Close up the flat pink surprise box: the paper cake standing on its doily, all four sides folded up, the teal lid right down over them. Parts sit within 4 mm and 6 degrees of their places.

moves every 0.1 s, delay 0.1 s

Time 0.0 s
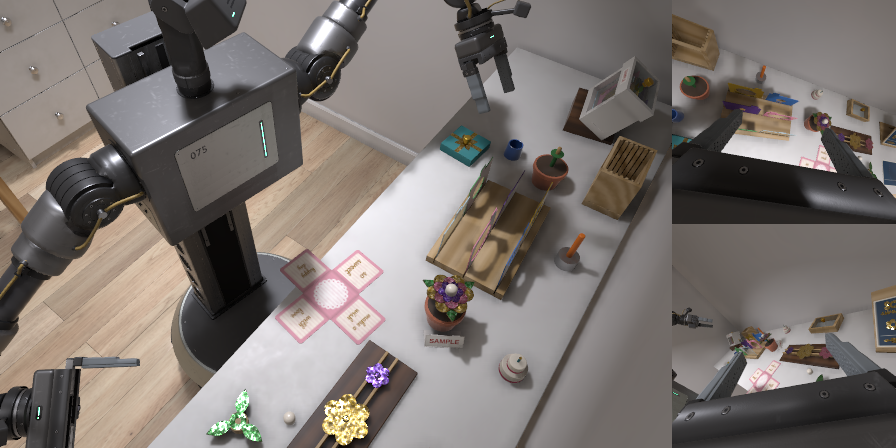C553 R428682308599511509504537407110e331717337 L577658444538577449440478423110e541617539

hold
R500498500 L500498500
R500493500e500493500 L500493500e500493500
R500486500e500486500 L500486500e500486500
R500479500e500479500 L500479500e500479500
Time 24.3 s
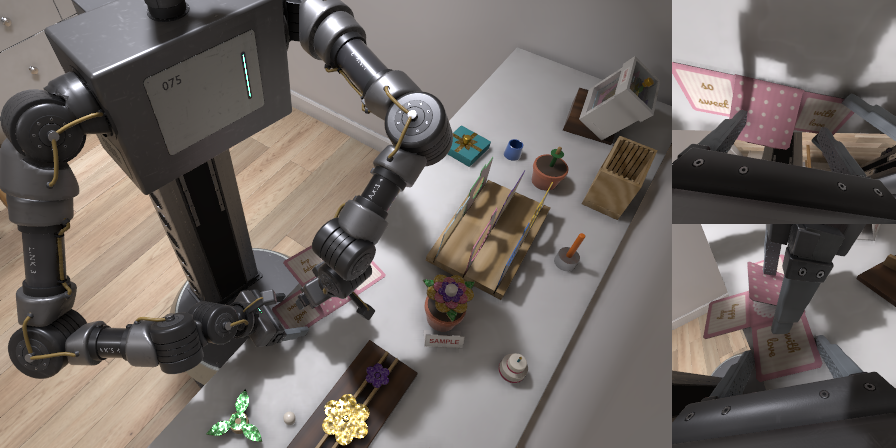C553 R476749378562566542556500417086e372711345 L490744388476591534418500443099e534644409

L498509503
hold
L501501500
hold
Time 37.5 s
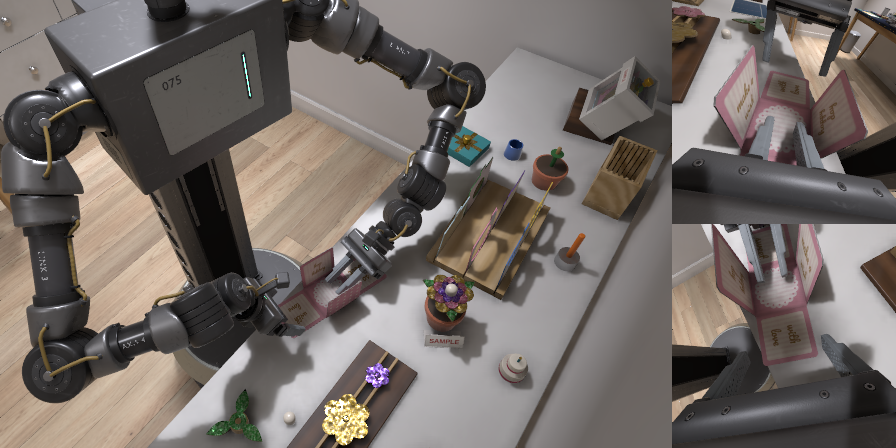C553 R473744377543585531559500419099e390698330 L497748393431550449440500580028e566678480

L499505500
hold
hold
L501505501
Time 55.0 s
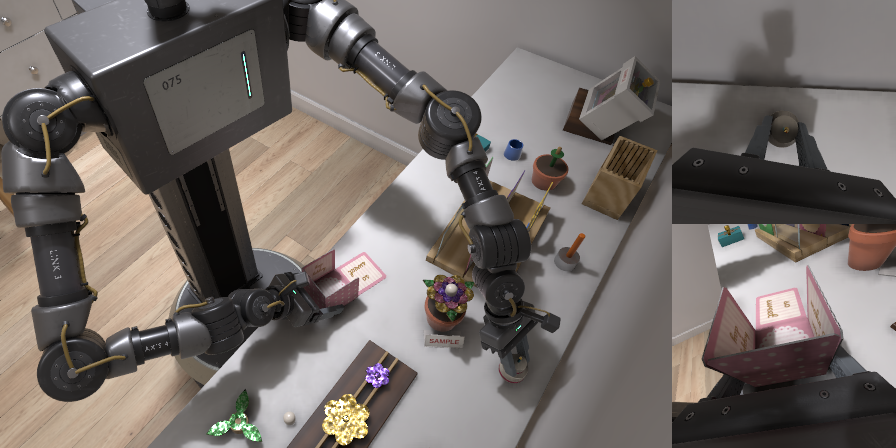C553 R495749391567557548558500419091e393697330 L589742346533587463425500434033e551658427

L500467501
L498453503500501501500
L493440505500504501500
L480441514500512500500
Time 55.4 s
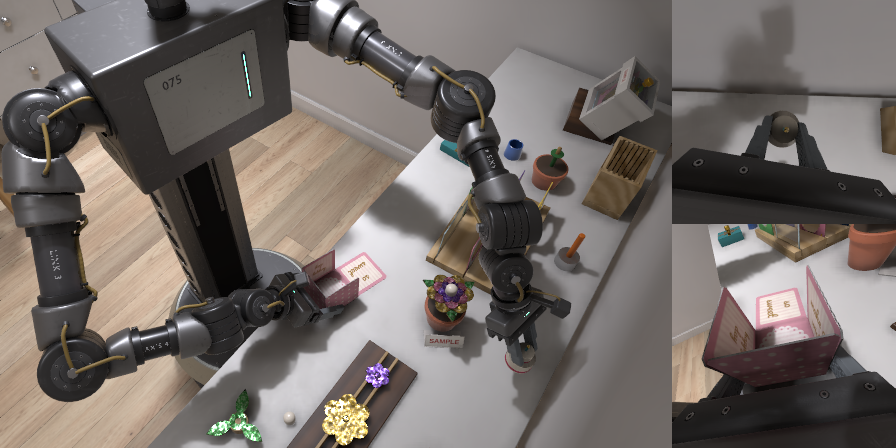C553 R495749391567557548558500419091e393697330 L589730346533587462425499434033e556650430

L466450523500521500500
L457462531500527500500
Re500501500 L453470533500530500500e523478547
L450479535500532500500e518482543
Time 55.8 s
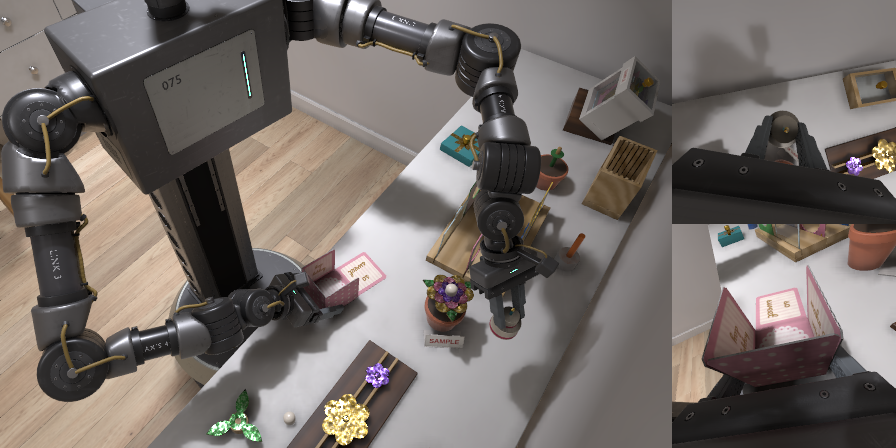C553 R495749391567557548558500419091e393697330 L575707356521586454409500459033e567636445

Re502498498 L446483537500534501500e515488542
L444489539501534501497
L444494540500534501496
L446502539500533501508
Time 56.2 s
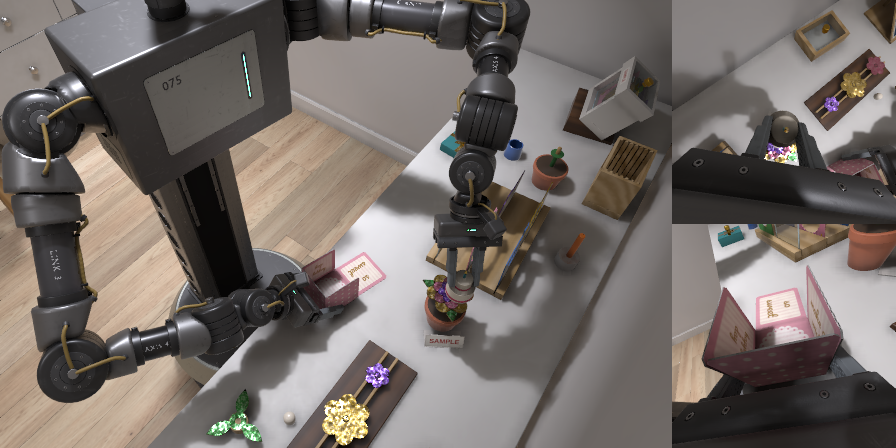C553 R495749391567557548558500419091e394697329 L554701370499586450400500503033e573631462

L447507539500533501500
L448513538501532500500
L447519538501533500500e503509511
L448525538500532501500e501513507
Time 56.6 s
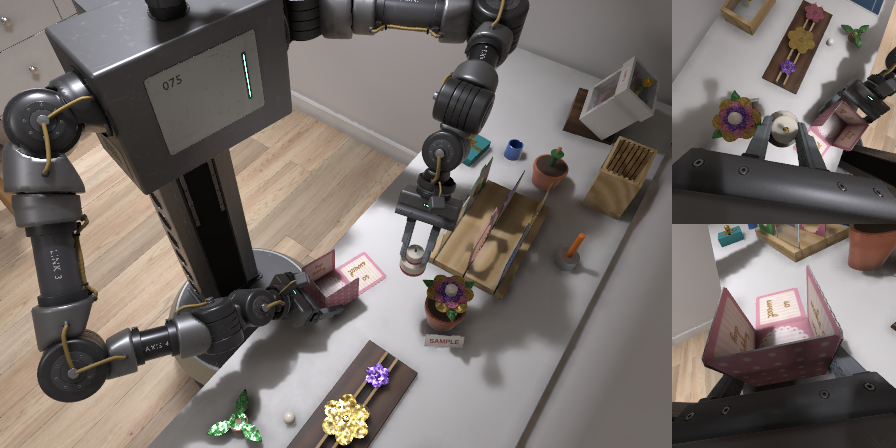C553 R495749392567557548558500419091e393697329 L534704386478587455411501545033e575633471

L450531538500531501500
L456540534500527501500
R500501501 L465548528500522500500
L479549517500513500500
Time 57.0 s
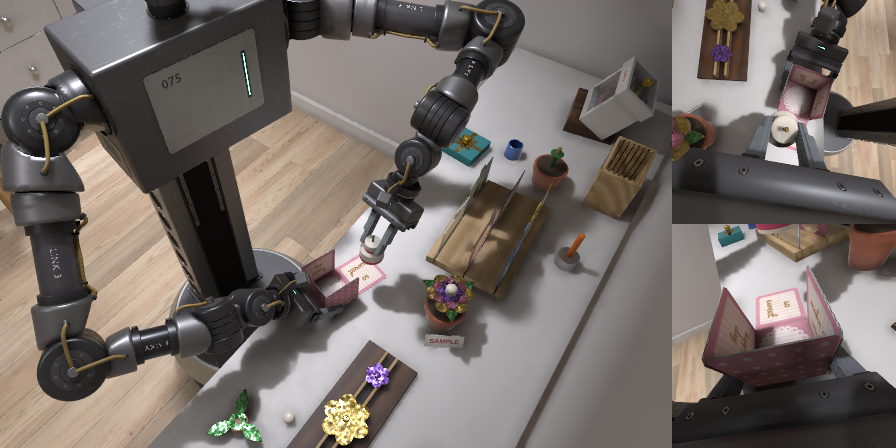C553 R495749392567557548558500419091e393696330 L515718400462586467435500576033e575640473

L491545507
L498531501
L500517500500500500500
hold
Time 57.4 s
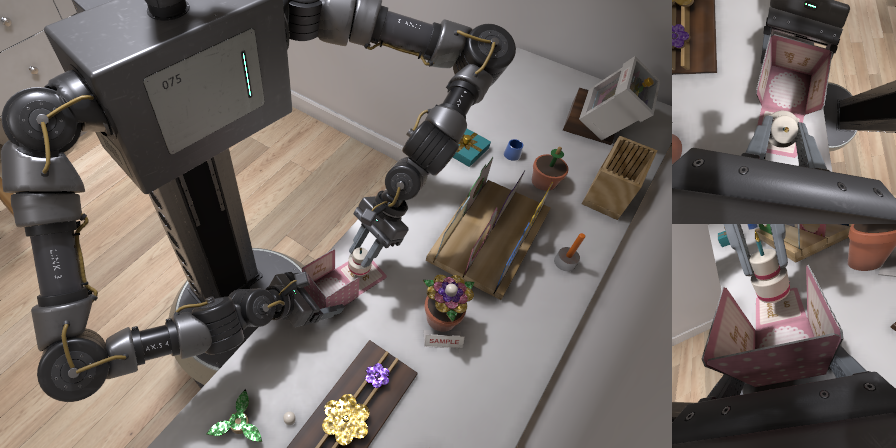C553 R495749392567557548558500419091e394696330 L512734403459586470442500581033e573653472

L500501500
hold
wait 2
L484506490e496503480
L468512479501501500500e489511460
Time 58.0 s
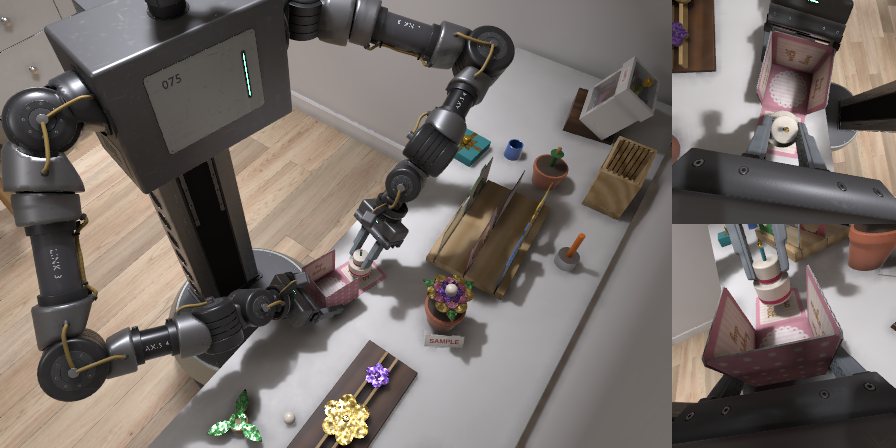C553 R495749392567557548558500419091e394696330 L512735403459586470442500581033e573654472

L460514473
L464512473
L475511482
L487508492
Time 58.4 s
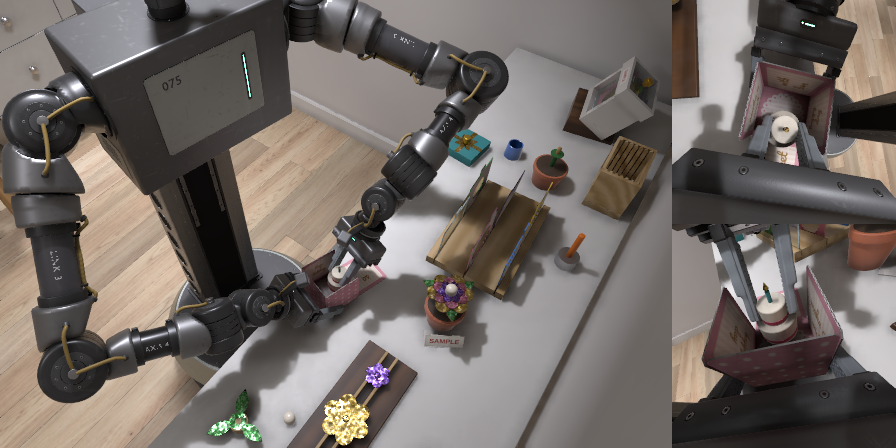C553 R495749391567557548558500419091e394697329 L498740394459587472443499582033e568659456

L496506498
L499504500500500500512
hold
hold
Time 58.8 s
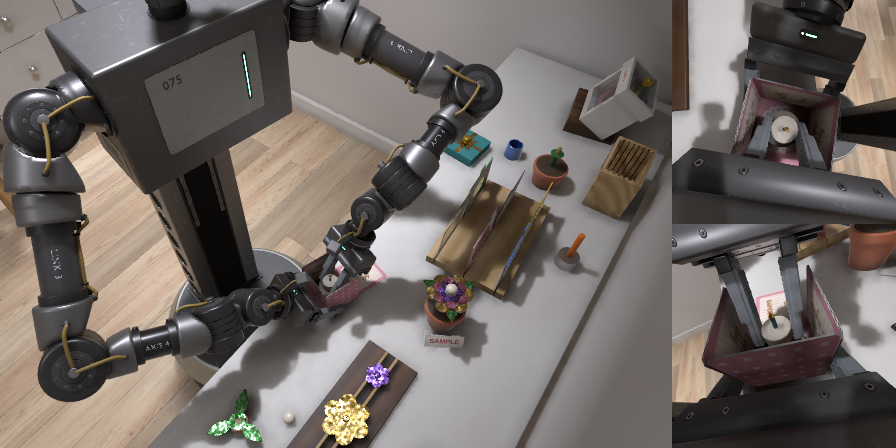C553 R495749392567557548558500419091e394697329 L495742392459587472442500582033e566662452

hold
hold
hold
L508491505
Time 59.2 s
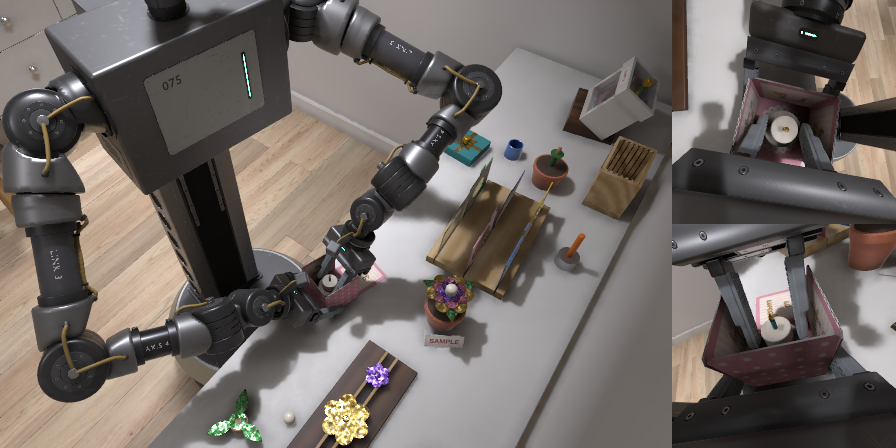C553 R495749392567557548558500419091e394697329 L495742392459587472443499582045e566662452

L517481512
L529471520
L536470527500500500540
L537491528499500501540
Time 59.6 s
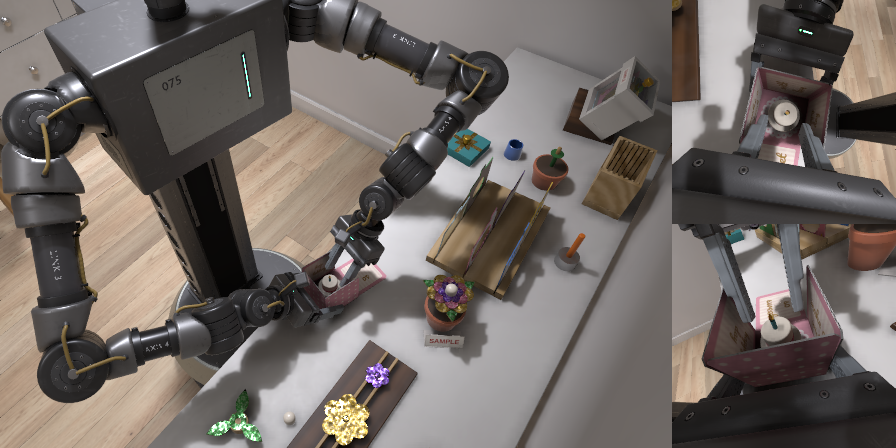C553 R495749391567557548558500419091e394697329 L501736396459587472443500582045e570656459

L533518525499500502540
L527532520499500502540
L522529515499500501540e500512523
L513519510499500501500e500506514
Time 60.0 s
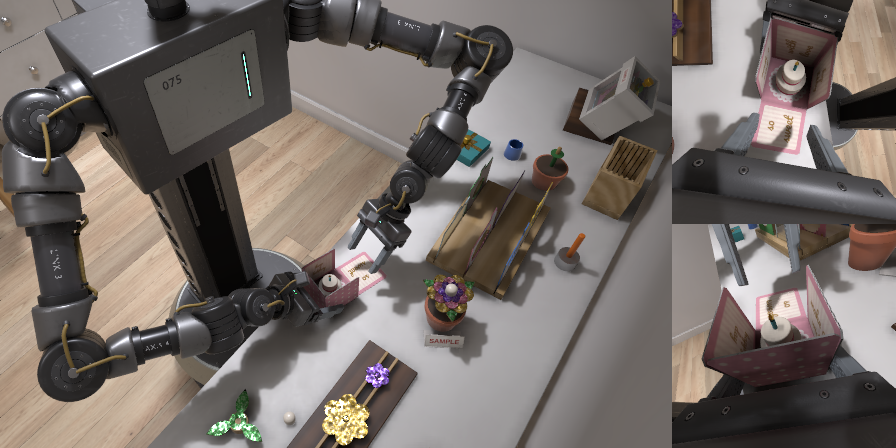C553 R495749392567557548558500419091e394697329 L513737405458586471442500582067e573656476

L507511506
hold
hold
hold
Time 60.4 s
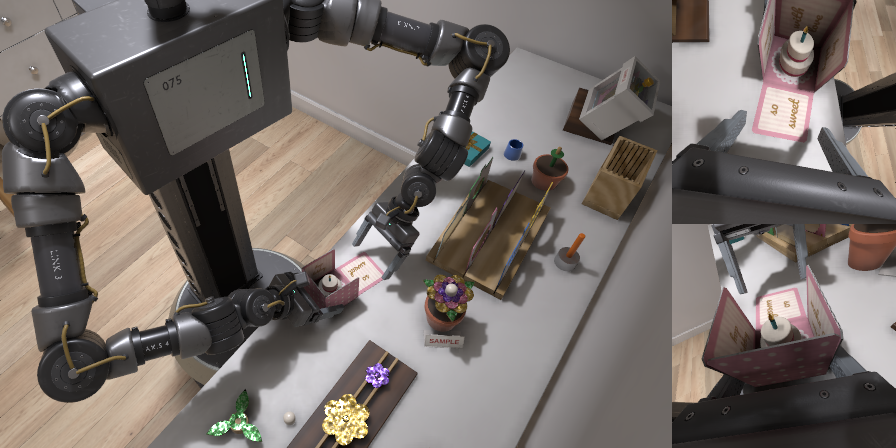C553 R495749392567557548558500419091e394697329 L519744409457585470442500582100e574658480

hold
L500500500
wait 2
L500509500
L500517500500499500496
L500518500
L500511500
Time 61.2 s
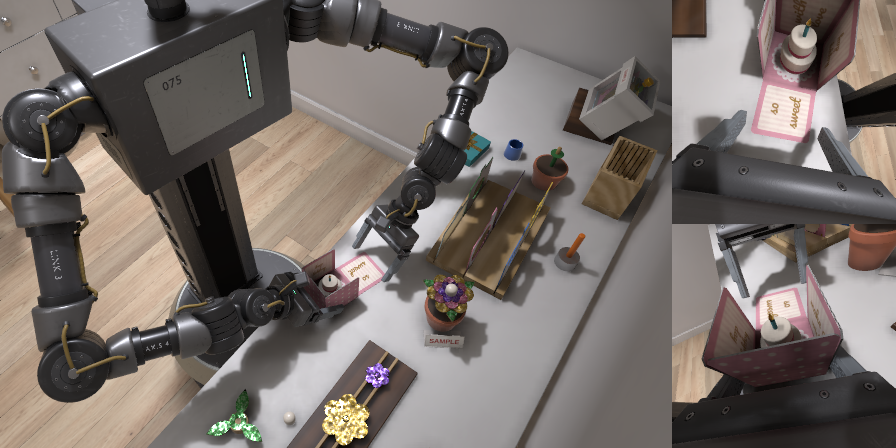C553 R495749392567557548558500419091e394697329 L519748409457585470442500582100e573660480

L500505500
L499503500500500500486
hold
hold
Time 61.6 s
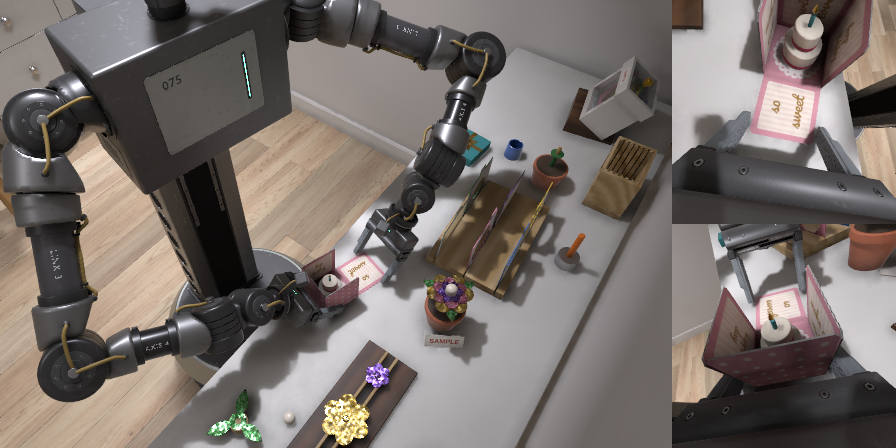C553 R495749392567557547558499419091e394697329 L519750409457585469442500581087e573661480

hold
L499502501500500500494
L499500500
L499497500
L499493500501500499500
L499490500502500497500
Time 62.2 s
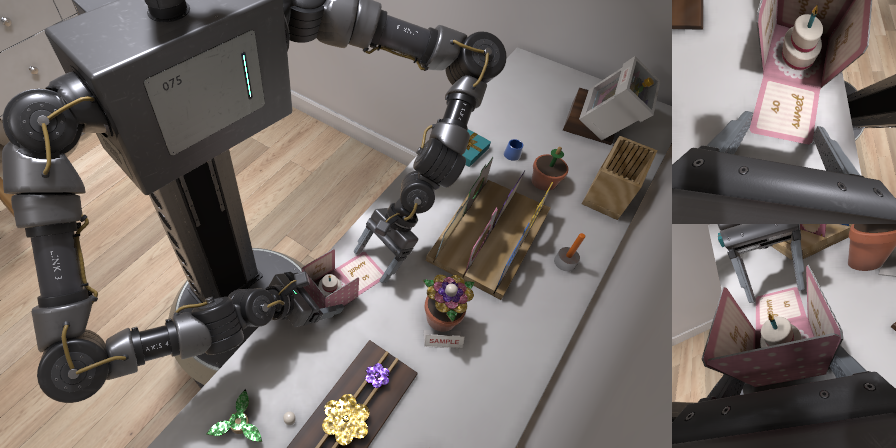C553 R495749392567557548558500419091e393697329 L519749409457585469441500581087e573661480

L498488499504500494500
L497487498506501492500
L495486496508501490500
L494486496508501489500
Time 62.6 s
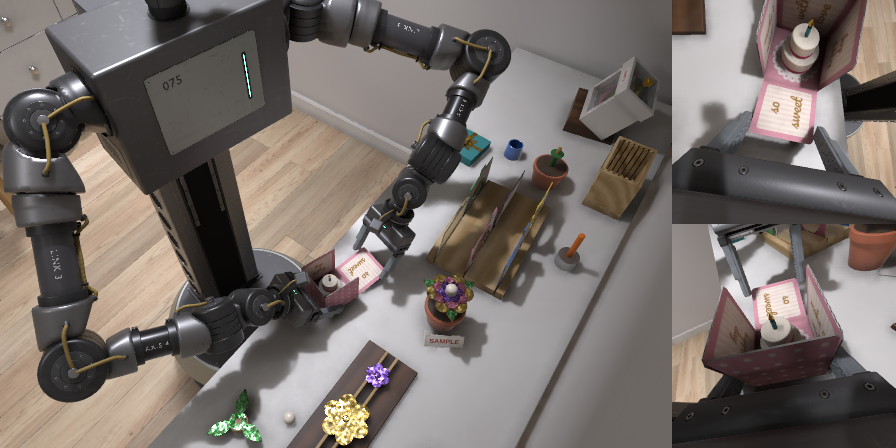C553 R495749392567557547558500419091e394697329 L518745408465590475441500581087e573657475

L493485495508501489500
L492486494508501489500
L490487493509501489500
L490489493508500490512
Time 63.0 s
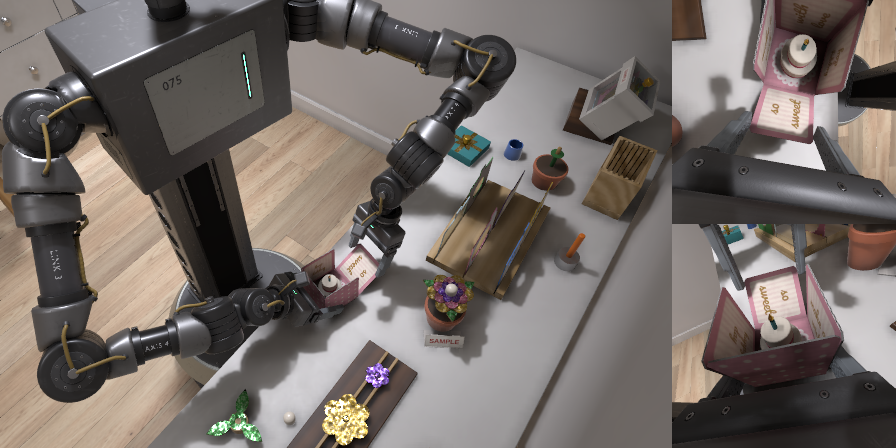C553 R495749391567557547558500418091e394697329 L516739407478596484441500581087e571651459

L493493496505500493500
hold
hold
L503503502500500501500
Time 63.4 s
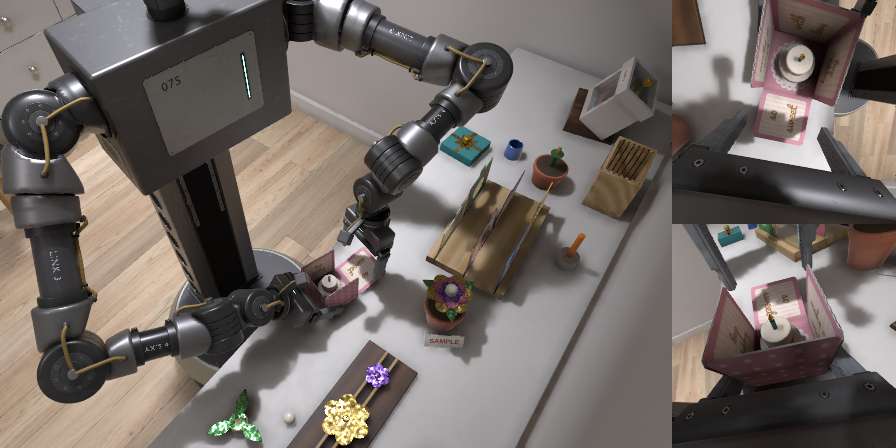C553 R495749391567557547558500419091e394697329 L513736405489599491441500581099e566646446

L513515509497500505500
L523529517494500509500e518523557
L528534521493500510500e517524564
L523529520493500508500
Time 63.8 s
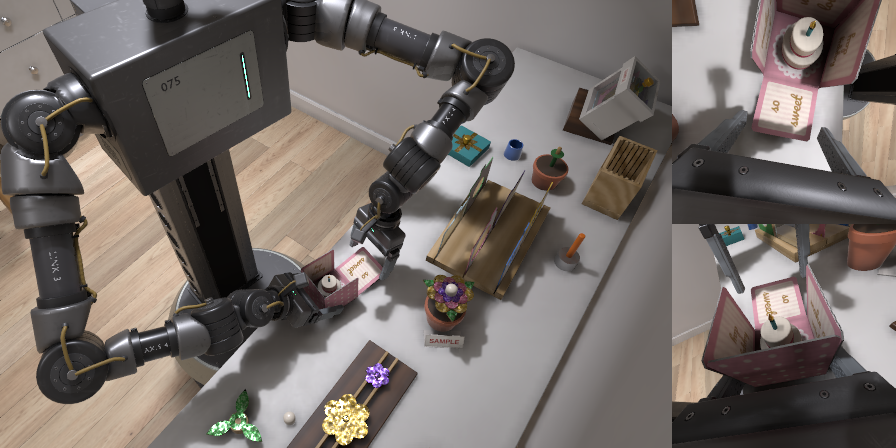C553 R495749391567557548558500419091e394697329 L519744409481597487441499581099e570651456

L505517521496500505500
L488506521
L484500513
L490499504
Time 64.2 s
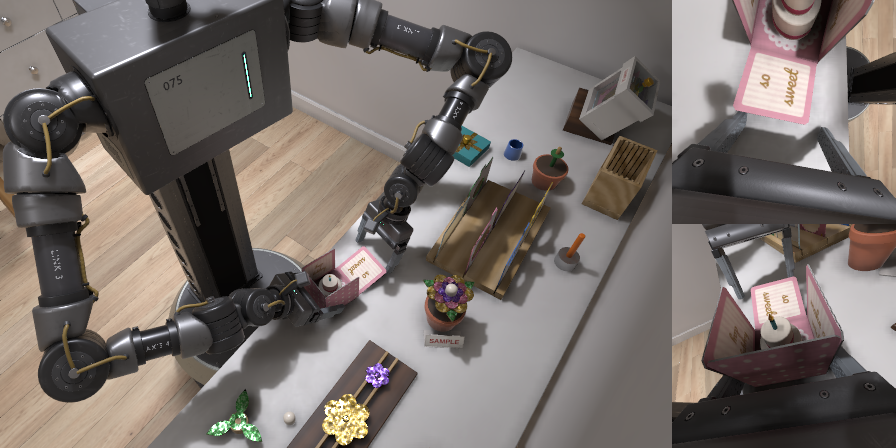C553 R495749392567557548558500419091e394697329 L520750417475595482442500581099e573657472

L495495498499500501500
L495490496
L493484494498500503500
L489480492497500505500
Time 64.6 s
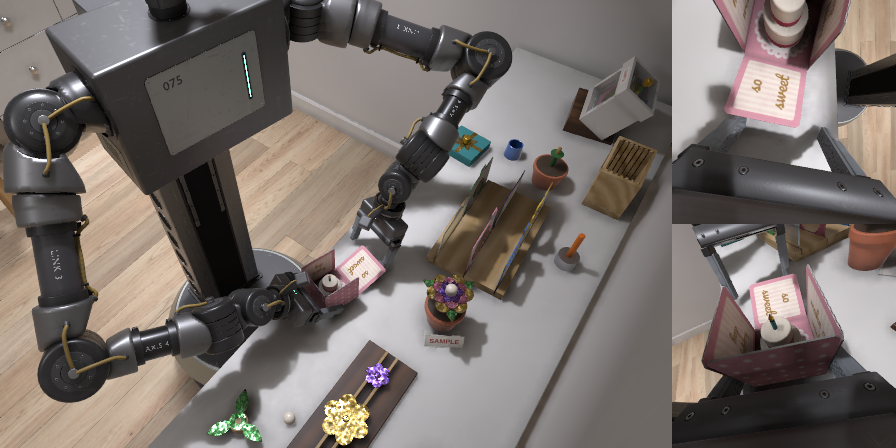C553 R495749392567557547558500419091e394697329 L518747417474595481441500581099e573657472

L486478490495500507500
L483477488495500507500
L479479485494500508500
L476482483494501508500
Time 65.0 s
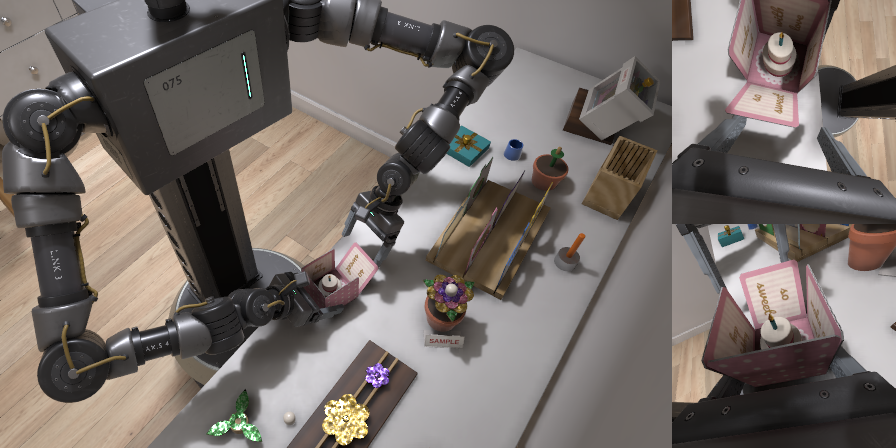C553 R495749392567557548558500419091e394697329 L512738412466591475441500581099e574654473

L479489485495500508500
L484494488496500506500
L491498493
hold
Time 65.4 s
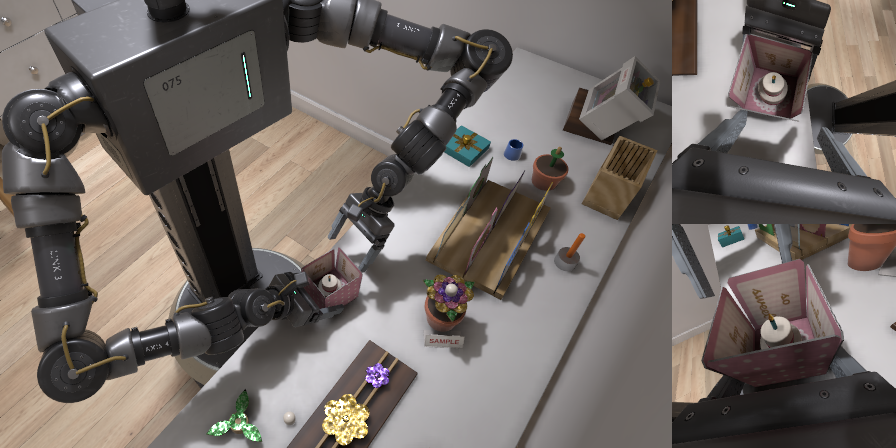C553 R495749392567557548558500419091e394697329 L504734407457585470442499581099e573656472

L500500500499500500500
L500500500
Le501497500
hold
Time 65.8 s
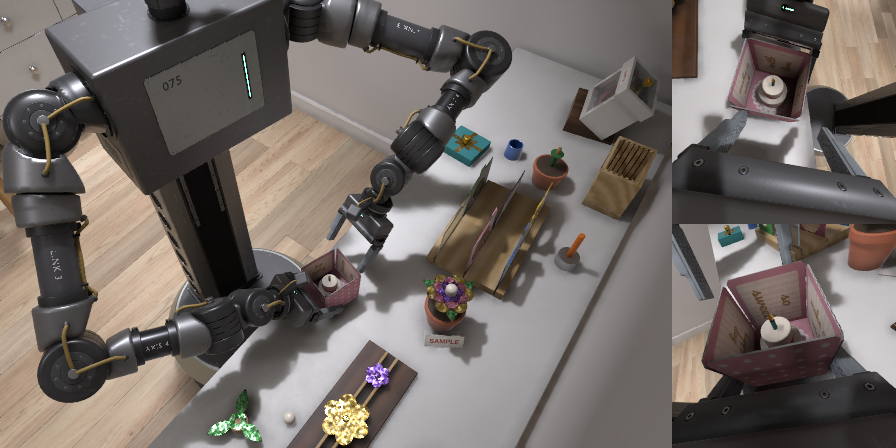C553 R495749392567557548558500419091e394697329 L504734407457585469442500581099e573657472

hold
hold
L514501510503500496500
L526501519506500493500
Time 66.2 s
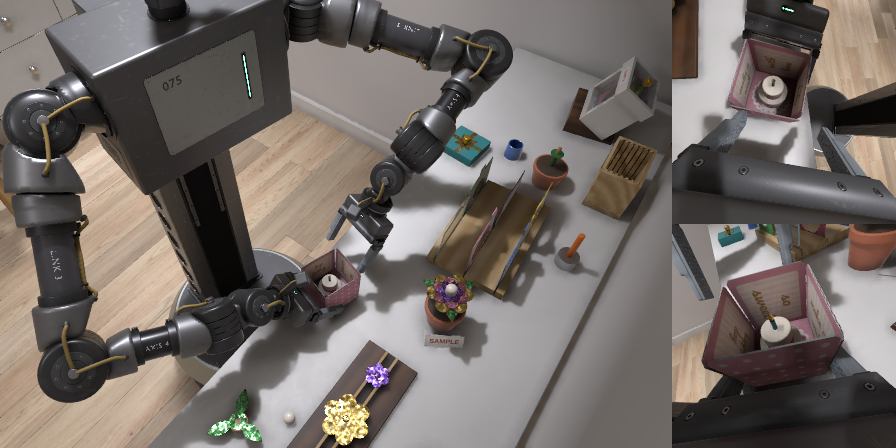C553 R495749392567557548558500419091e394697329 L504734407457585469442500581099e573656472

L527491520505500494500
L522482518502499497460
L527485529499496499460
L534495543497492501460
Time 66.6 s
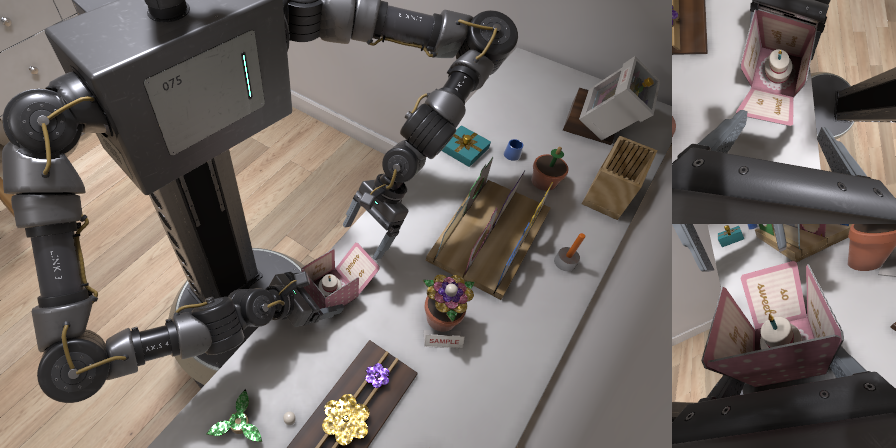C553 R495749392567557548558500419091e394697329 L513731413463589473441500581099e575649478

L539501552495489502460e494492591
L539502552495488502470
L538502550495488502500
L537502548495489502500
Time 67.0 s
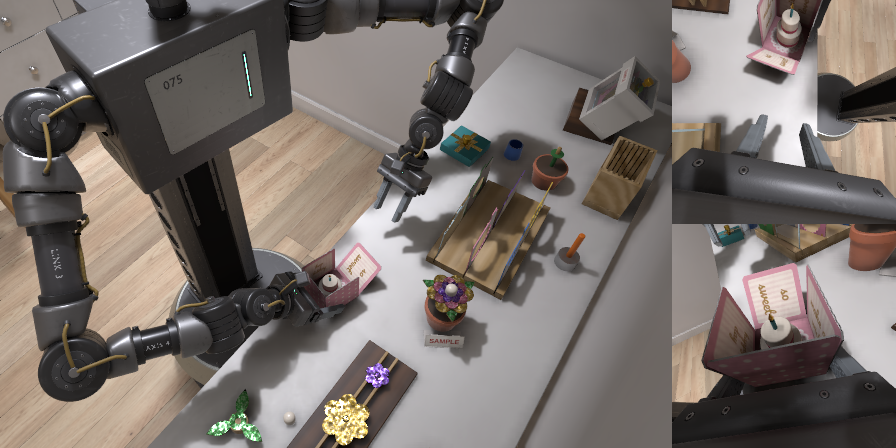C553 R495749392567557548558500419091e394697329 L530730434467586462429503571045e573646510

L537501549495489502500
L538501549495489502500
L538502550495489502500
L537502549495490503500
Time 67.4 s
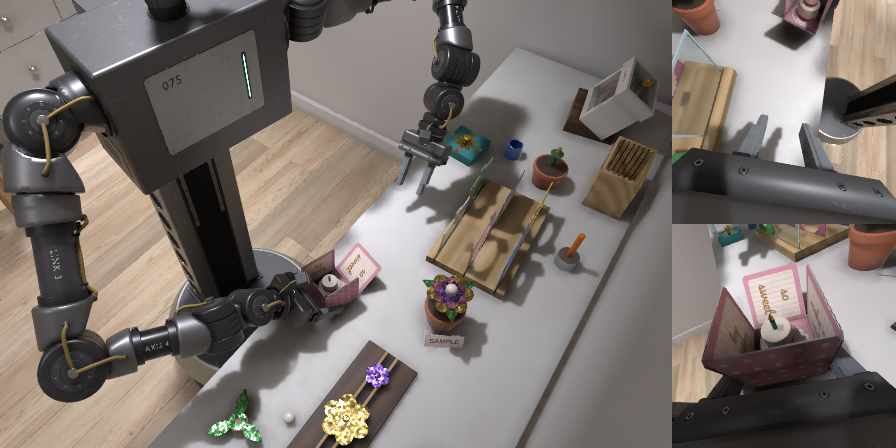C553 R495749392567557548558500419091e394697329 L545731454471582451419506559045e562642538

L537502549495490503500
L537502548495490503500
L538502549495490504500e481493520
L538502549495490504500e485497516
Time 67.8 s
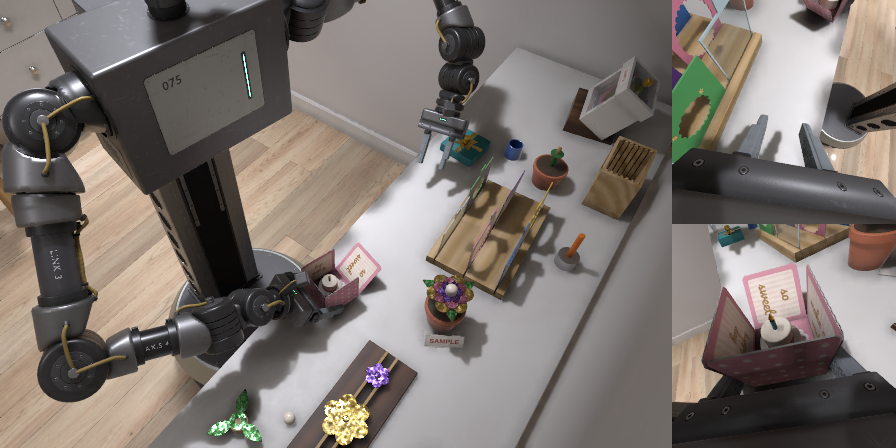C553 R495749392567557548558500419091e394697329 L560731474475577442412506546045e550636553

L538502550494490504500
L538502549494490504500
L537502550495490504500
L537501547495490504500
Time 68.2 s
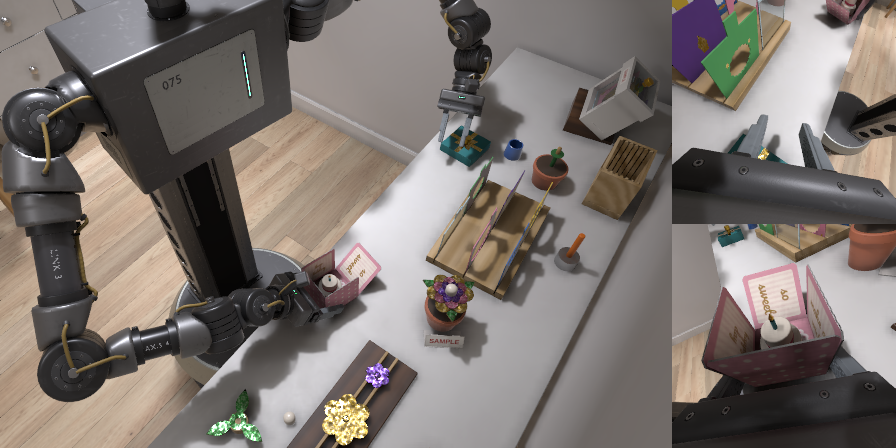C553 R495749392567557548558500419091e394697329 L574732492478571434406504535045e546635558

L532501543495491504500
L526502534495493503500
L517503522497496502500
L509502511
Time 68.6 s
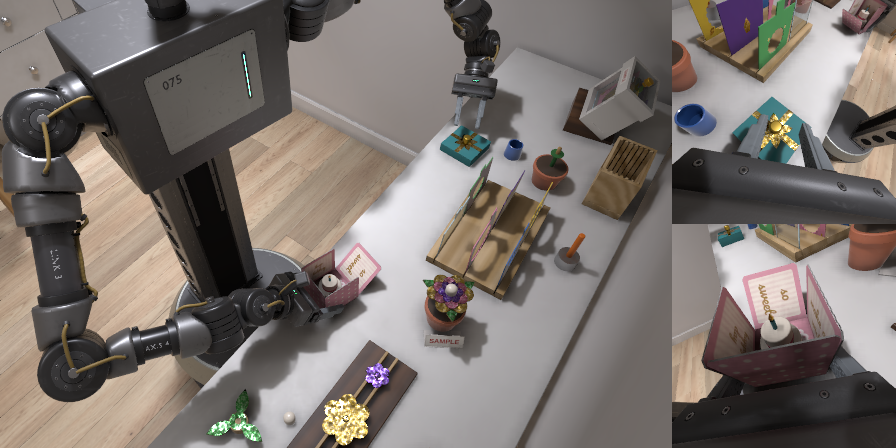C553 R495749392567557548558500419091e394697329 L588733510483565426403500522045e547637556

L503501504
hold
hold
hold
hold
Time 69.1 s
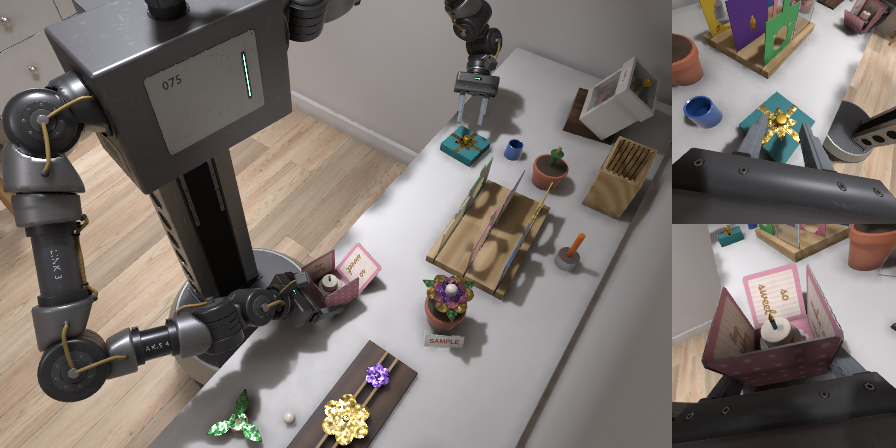C553 R495749392567557548558500419091e394697329 L590733512483565426402500522045e549638555

L499513491500500500497
L498523483
L499524481
L499516487500500500497e515510480
L498508493e507508490
